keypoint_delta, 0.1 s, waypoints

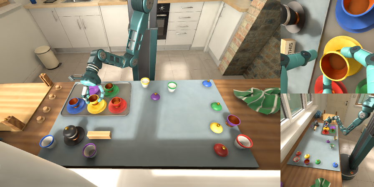R -289 534 432, -14 88 -45, 27 47 84, 53, tips 0 -30 150, 32 19 152, -32 19 152. Base. Camera 628, -3 75 66, 100 4 0

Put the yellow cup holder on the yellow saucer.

R500506500505507512497493488t500500500i489494497m511494497 B500500500
